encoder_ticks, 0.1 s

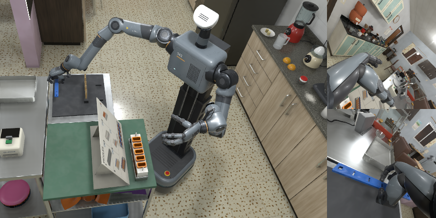R joints 60 80 -113 69 49 -22 101, 558 -663 957, 2 -2 -100, 65 -76 3, 8, tips 17 29 107, 25 61 109, 6 45 64, -13 42 57. L joints 15 20 18 135 54 -76 80, 556 216 1364, 34 -93 -16, -92 -36 14, 96, tips 17 13 122, 29 -106 123, 6 -107 125, -18 -107 121. Torso joints 824. Base. Camera 1258 572 2351, -58 -33 -75, -65 74 17
2730,2955,758,2832,2602,1798,3200,8,17,29,107,25,61,109,6,45,64,-13,42,57,2219,2272,2250,3587,2660,1181,2963,96,17,13,122,29,-106,123,6,-107,125,-18,-107,121,824,0,0,2048

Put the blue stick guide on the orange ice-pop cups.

2834,3046,719,2950,2640,1746,3142,0,18,34,105,25,54,105,6,45,64,-13,42,57,2218,2271,2250,3587,2660,1182,2962,96,17,13,122,29,-106,124,6,-107,125,-18,-107,121,824,0,0,2048
